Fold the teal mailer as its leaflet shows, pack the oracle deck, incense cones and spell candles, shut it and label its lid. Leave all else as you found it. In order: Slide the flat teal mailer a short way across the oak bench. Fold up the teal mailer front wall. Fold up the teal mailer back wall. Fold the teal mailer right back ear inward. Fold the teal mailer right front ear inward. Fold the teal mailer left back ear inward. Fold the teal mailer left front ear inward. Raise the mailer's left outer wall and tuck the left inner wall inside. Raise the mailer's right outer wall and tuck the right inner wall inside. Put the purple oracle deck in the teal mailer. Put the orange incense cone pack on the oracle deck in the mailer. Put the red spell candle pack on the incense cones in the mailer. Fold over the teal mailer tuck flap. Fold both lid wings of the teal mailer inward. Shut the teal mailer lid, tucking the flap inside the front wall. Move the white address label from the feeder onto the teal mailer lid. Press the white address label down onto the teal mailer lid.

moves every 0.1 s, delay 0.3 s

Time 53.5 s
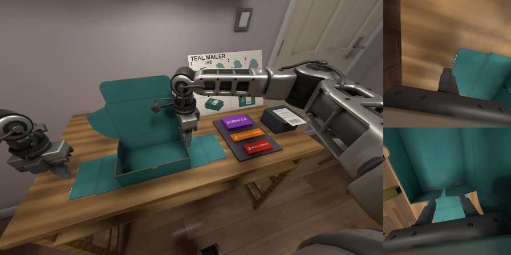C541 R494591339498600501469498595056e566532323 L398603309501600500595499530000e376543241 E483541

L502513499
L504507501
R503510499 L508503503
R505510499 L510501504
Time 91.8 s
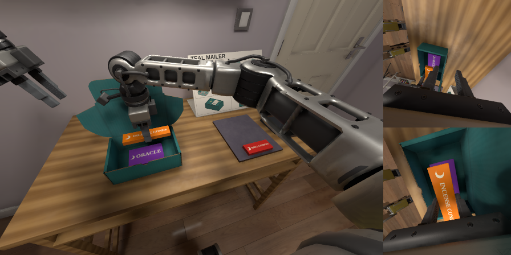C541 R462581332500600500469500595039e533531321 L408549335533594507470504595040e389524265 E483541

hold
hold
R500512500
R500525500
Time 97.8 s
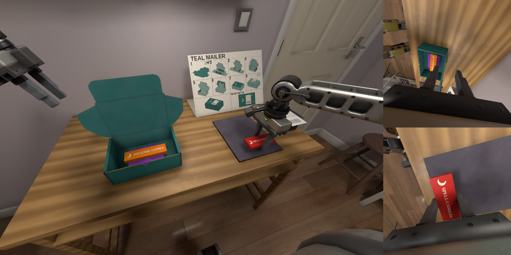C541 R565594341499600500471500596044e615534289 L408549335533594507470504595040e389524265 E483541

R434489504e458495541
R433493503e453495537
R434496502e450496532 Le500499500
R434497500500499501500
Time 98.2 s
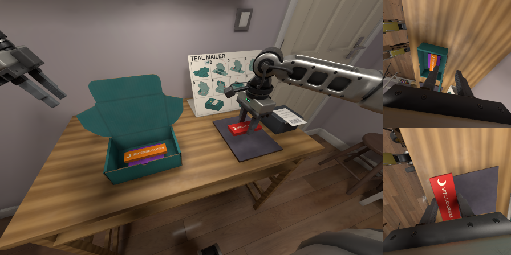C541 R544580342500600500470500595044e604532303 L408549335533594507470504595040e389524265 E483541

R434497498
R434497496
R434499493
R435501488
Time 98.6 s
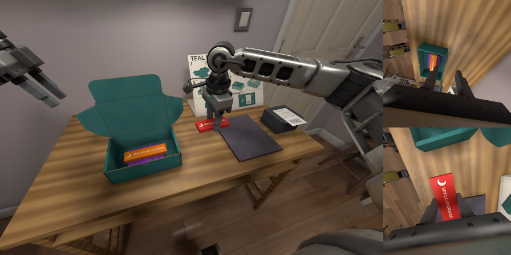C541 R515577343501600499470501595044e582530318 L408549335533594507470504595040e389524264 E483541

R436503484
R437507482
R440511482
R454516485
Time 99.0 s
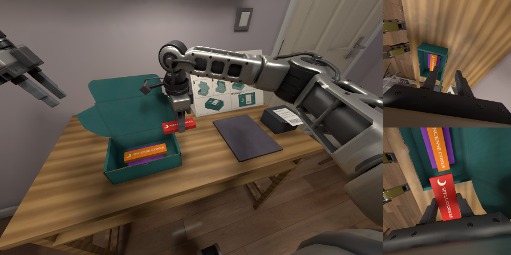C541 R487577339500600499469501595044e556530324 L408549335533594507470504595040e389524264 E483541

R471518490
R487513496
R496505500
hold
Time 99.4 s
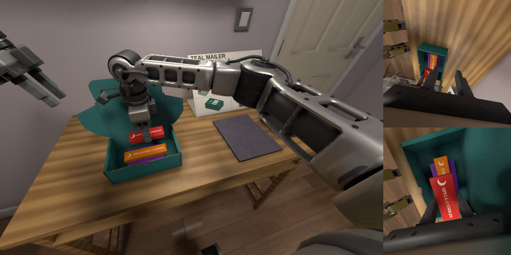C541 R462581332501600499469501595044e533531321 L408549335533594507470504595040e389524264 E483541

hold
R501510500
R500520500
R500527500
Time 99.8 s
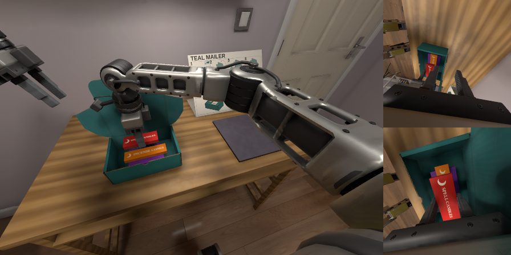C541 R458584331500600500469500595044e530533320 L408549335533594507470504595040e389524264 E483541

R500527500
R500521500
R500513501501499500513
R500506500
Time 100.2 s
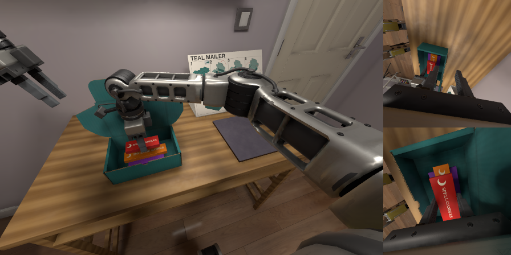C541 R458592331500600500469500595044e530536320 L408549335533594507470504595040e389524264 E483541

R500501500500500500500
R500500500
hold
hold
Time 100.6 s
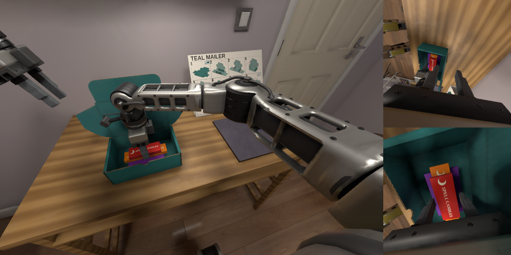C541 R458598331500600500468500595057e530540320 L408549335533594507470504595040e389524264 E483541

R500486500
R500470499500500501500
R501453497501500503500
R503442494502500506500
R503436492503499511500
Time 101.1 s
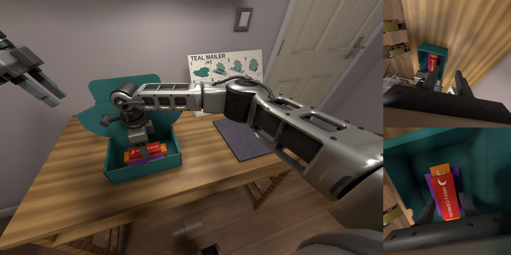C541 R458596331500600500469500595057e530539320 L408549335533594507470504595040e389524264 E483541

R503436492503499514463
R501436498504499514500
R498436504506498513500
R495437513507498513500
